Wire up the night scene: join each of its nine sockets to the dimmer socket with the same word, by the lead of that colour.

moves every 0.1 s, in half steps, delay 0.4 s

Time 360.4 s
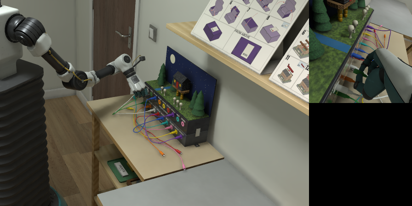C528 R507741716535592518546500411000t519535606i518556609m506545563r490543555l478542551e420703675

R506496504t499505498i501494496
R507496506500498500500
R509496507
R510496505
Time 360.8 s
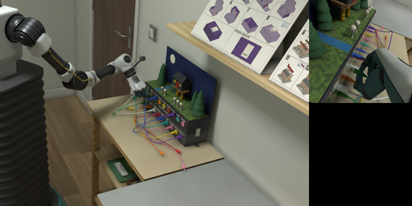C528 R508741716532593518549500413000t519535606i518556609m506545563r490543555l478542551e420703675

R506496504
hold
Rt501506497i501493496
Rt502507497i502492496
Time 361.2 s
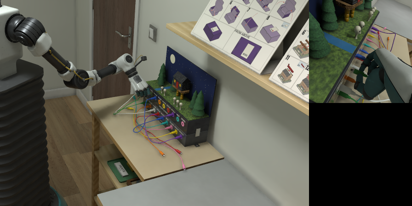C528 R510741717531593518551500414001t518535606i518556608m506545563r490543555l478542551e421701676

Rt502509496i502491495
R501494502500504500500t502515492i503485491m500500501r500500501l500500501
R501494502500512500500t504524484i505478482m500500502r500499502
R501492504500514500500t505529478i506473476m500500501r500500501
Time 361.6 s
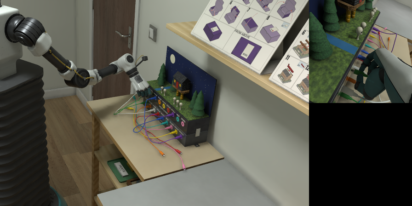C528 R511741717531593518551500414001t517535606i519556608m506545563r490543555l478542551e422700677

R501494504l501500500
R504494505m500500499r500501499
R507494506i507472475
R510492509l500500499
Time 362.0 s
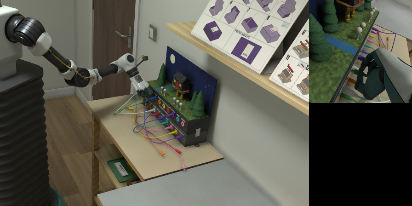C528 R511741717531593517549500413000t517535606i519556608m506545563r490543557l478542552e422699679

R513492510
R513492510
R512492508
R509492507
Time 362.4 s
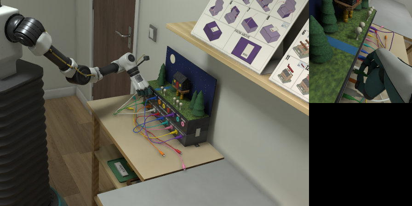C528 R511741718532594516545500411000t517537606i518556609m506545563r490543556l478542552e423698681

hold
hold
R501494502500500500500
R495494498t505522485i506477482
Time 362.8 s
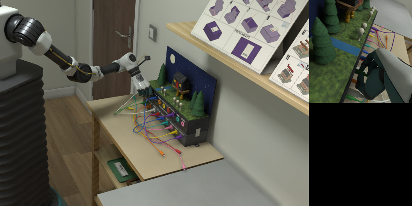C528 R512741719531594515545500411000t516537606i518557609m506545563r490543556l478542551e424696683

R493496498t502508496i502491495
Rt500499500i500501500
Rt499497500i499503500
R496496500t499495501i499505500
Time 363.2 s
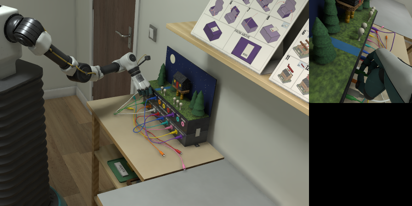C528 R512741719531594516545500411000t516537606i518557609m506545563r490543556l478542551e424696683

Rt500493500i499506499m500499505r500498503l500498504
Rt501495500m500500506r500499503l500499503
Ri500502499m500500506r500498506l501498506
R496494500t502497501m500500506r500499503l501500503
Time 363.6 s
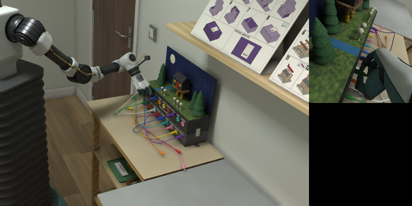C528 R512741719531594516545500411001t516535606i518559609m506545563r490543556l478542551e424697682

R488476496i500499500m500499505l500500503
R476456494497496499500t501494501i500501500r500500502l500500502
R464442495491480499500t500497500
R452444499482458498500t499500500m500500501r500500502
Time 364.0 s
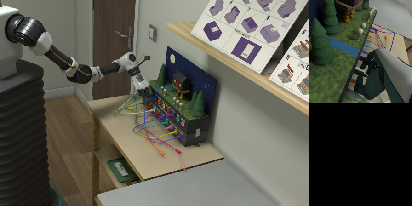C528 R512741718531594516545500411008t517531606i518564608m506545569r490542560l478540555e424697682

R446460504476444499500i500501500r500500502l501500501
R448476509471438498500
R452488514471434498500r500500502
R456492515473434497500r500499501
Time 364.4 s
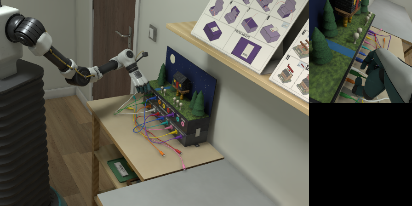C528 R508734718531594515549498413012t518527606i518565608m506544574r490541563l478540558e422700679

R458496514473434497500
R460496513473434497500
R460498513471434498500
R460500513473436497500
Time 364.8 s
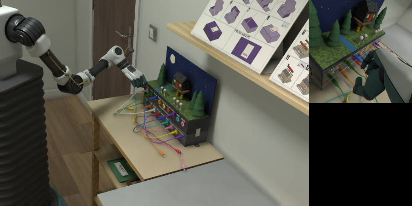C528 R498729720526596510580484442011t517528607i518566608m506544574r490541565l479540559e414708671

R461504515473434497500
R463508514473434497500
R465512514471434498500
R465516514471434498500
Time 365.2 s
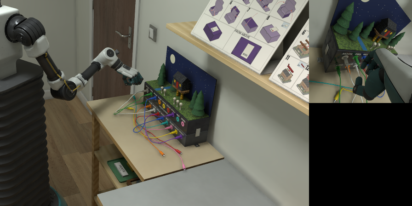C528 R491729722524597503596476486011t517528607i518566608m506544574r490540566l479540559e407713664

R468522512473434497500
R472528511473436497500
R479538508471436498500
R487542505474436499500
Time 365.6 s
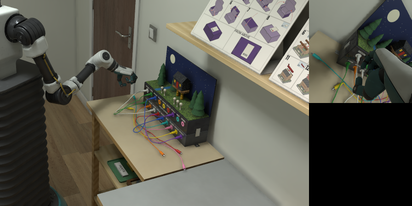C528 R484731725526597495591477533011t517528607i518566608m506544574r490540566l479540559e403715658

R496554500474436499500
R500566496476442499500
R508576493485462499500
R512576491
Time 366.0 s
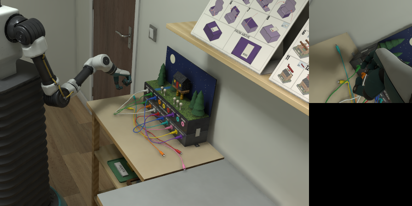C528 R479737727530595489567487573011t517528607i518566608m506544574r490540566l479540559e402716653

R510562492
R504544494
R501520497
R499506498
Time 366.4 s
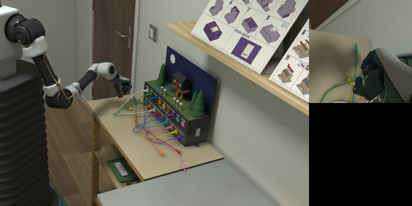C528 R479750726535593487536500593011t517528607i518566608m506544574r490540566l479540559e406715649

hold
hold
R502510499i500499500
R506524498
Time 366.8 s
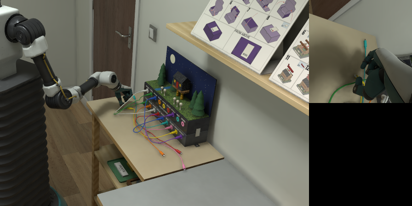C528 R481760725535593487535500594011t517528607i518566608m506544574r490540566l479540559e406715648

R511530496
R519524493
R526514490
R530504488
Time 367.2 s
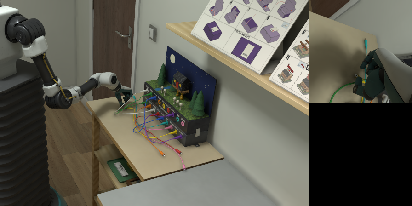C528 R482761725535593487535500594011t517528607i518565608m506544574r490540566l479540559e406715648

R525498492
R517498494
R507498497
Rt500505500i500495500
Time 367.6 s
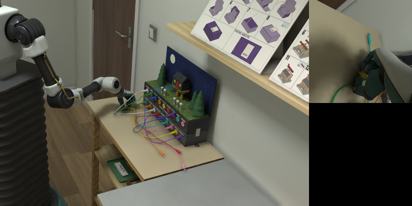C528 R486766723535593487535500594011t517528607i518565608m506544574r490540566l479540559e408715648

R498498501
Ri500495500
Rt500502500i500495500
Rt500502500i500495500
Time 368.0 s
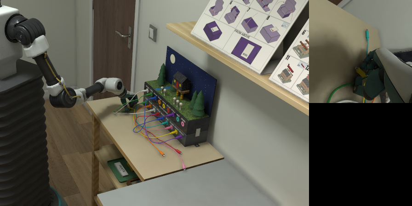C528 R489766722535593487535500594011t517528607i518565608m506544574r490540566l479540559e411713648

Rt500502500i500495500
Rt501501499i501497499
Rt501506496i501493496m500500498r500501498l500500499
Rt501511494i502489493m500500497r500500497l500500497
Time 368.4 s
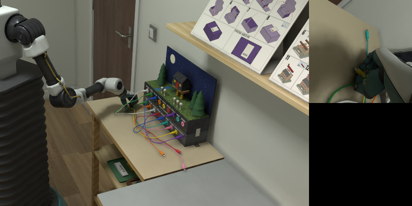C528 R489766722535593487535500594003t517533607i518558608m506544574r490540566l479540559e411713648

Rt501512494i502488493m500500497r500500497
Rt501508497i502492496m500500497r500500497l501500498
R493496503t501504499i500494498m500500497r500500497l501501498
R483498506t501506498i497494497m500500497r500500497l501501498
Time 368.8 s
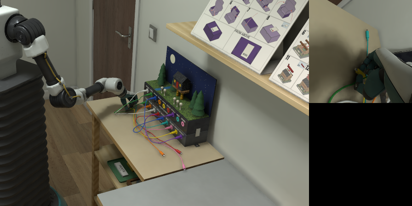C528 R489766722535593487535500594001t518534606i519556608m507544573r490540565l479540558e411713648

R475496514499514498500t501505498m500500497r500500497l500500498
R470496518499528498500m500500497r500500497l500500498
R472494522500540500500t501506497m500500497l500500498
R476496520500546500500t501506498m500500497r499501498l500501498
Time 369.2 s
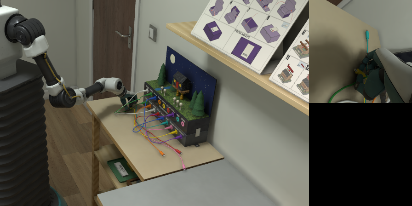C528 R488766722535593487535500594000t517535606i519556608m507544569r491540561l479540555e410713648

R478496521500548500500
R479498519500546500500m500501498
R481496518499542498500r500502499l500501499
R484498513499534498500
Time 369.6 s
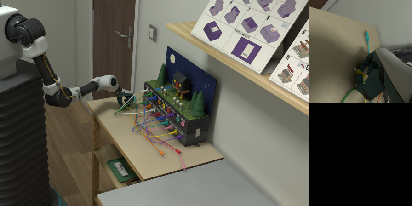C528 R483766725532593481552500585000t517534606i518556608m507544565r491540558l479540552e405715653

R485498512500524500500
R490496508500516500500t501504498i501495498
R493496505t500502499i500498499
R496496501t500499500i500501500r500499500
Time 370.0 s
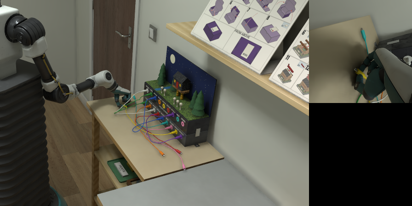C528 R480766729525593472576500566001t517534606i518556608m507545563r490542556l478542551e400715664

Rt500497501i500503500
Rt500495500i499505499
Rt500492500i499510499m500499505r500498503l500500503
Rt500496499i499507499m500498507r500499506l500499504
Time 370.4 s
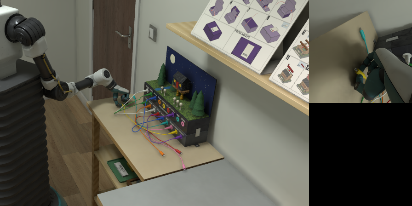C528 R478766730522593470581500558001t517534607i518556609m507545563r490542556l478542551e398714668

Rt500499500m500499508l501498506
R497496499501500502500t500502500m500500506r500500503l500498503
R499486498507500506500i500499500r500500502l500499502
R499476498518500512500m500501502r500500502l500500502
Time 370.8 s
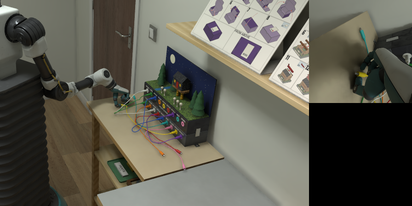C528 R478766730522593470581500558012t517527607i518565608m507544566r490540558l478542553e398714668

R500472496535500525500r500500502
R500476494551498538500r500500502
R501478491558496544500r500500502
R498480490560496545500l500499501
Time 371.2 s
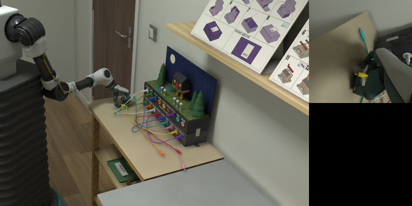C528 R478765730519594472581500558011t517528607i517566607m507543573r490540563l478540557e398714668

R496482489552496540500m500500501
R496484489543498535500
R496488491533498524500l501500500
R497492493522500517500
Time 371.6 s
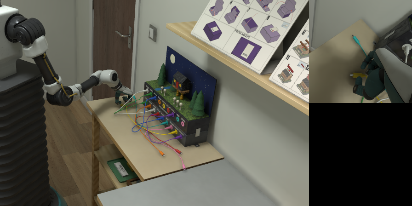C528 R477761730496600505580500559011t517528607i517565608m507544574r490540565l478540559e406715655

R499496496512500508500
hold
R497498499
hold
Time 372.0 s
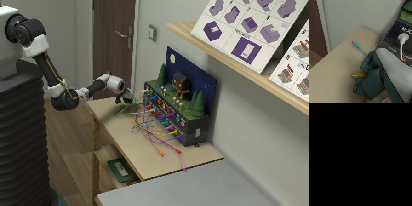C528 R476759729476592532579500561011t517528607i517565608m507544574r490540566l479539559e415711639

hold
R504508505498472501500
R509520507498446501500
R514526509500432500500
R510528509502440499500
